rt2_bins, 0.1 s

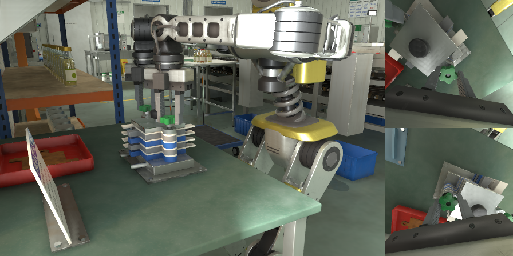R 439 -70 139, 0 0 -100, -52 85 0, 40. L 445 86 138, 1 0 -100, -52 85 0, 40. Base. Camera 779 773 328, -48 -83 -27, -86 50 -1

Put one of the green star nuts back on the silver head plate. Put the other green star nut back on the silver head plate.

0 128 128 128 128 128 86 188 128 128 128 128 128 86 189 128 128 128
